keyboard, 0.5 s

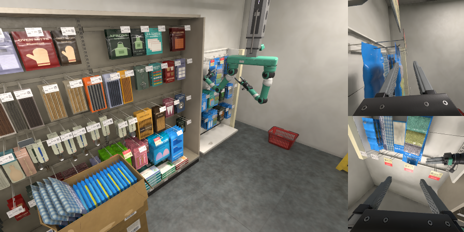R 851 619 2394, -37 -36 86, -92 0 -40, 80. L 591 547 2596, 69 -34 64, 68 0 -73, 40. Base. Camera 1940, -1 44 90, 100 3 0

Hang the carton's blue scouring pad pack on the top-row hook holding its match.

L> d42 r28 w64 q1 j1
